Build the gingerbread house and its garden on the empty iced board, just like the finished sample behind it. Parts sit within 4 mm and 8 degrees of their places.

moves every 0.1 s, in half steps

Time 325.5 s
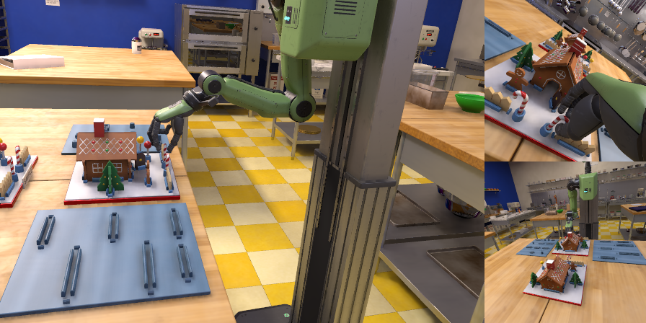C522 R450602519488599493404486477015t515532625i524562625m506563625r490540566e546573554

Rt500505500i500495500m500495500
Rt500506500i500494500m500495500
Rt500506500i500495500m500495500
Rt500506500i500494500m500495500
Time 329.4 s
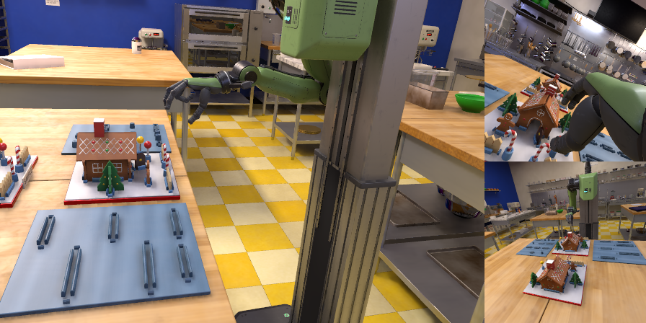C522 R461576520451581469417445487060t515509624i523584626m507584626r490541565e570562568

R531468500471494521500
R526474501471488515500
R524476501471480511500
R525474499478474508500
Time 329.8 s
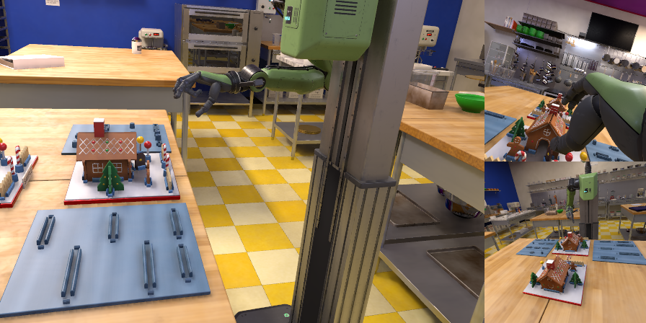C522 R467569520448567448425435491060t515509624i523584626m507584626r490541565e573553583

R525472497485472505500
R526472493491476504500
R526476493495484505500
R518486493
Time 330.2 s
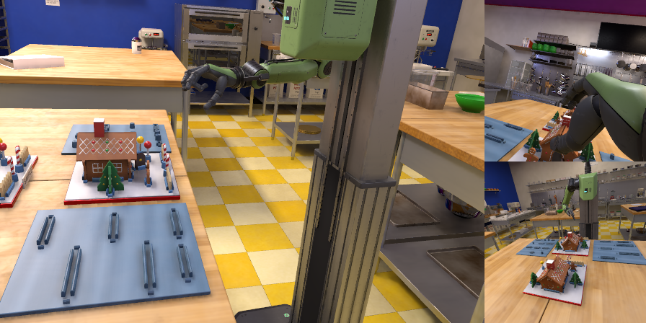C522 R473564518454562436429431484060t515509624i523584626m507584626r490541565e568545598

R507494497
hold
hold
hold
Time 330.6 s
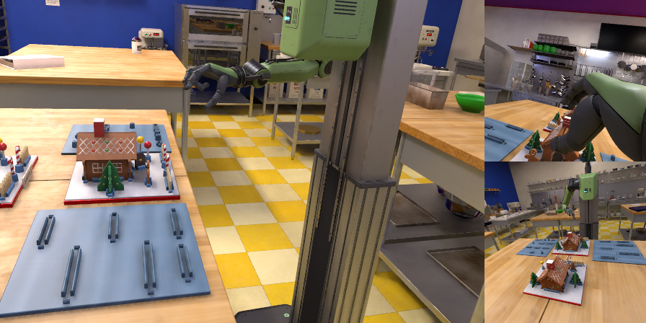C522 R473564518454562436429431484060t515509624i523584626m507584626r490541565e569545598

hold
hold
hold
hold
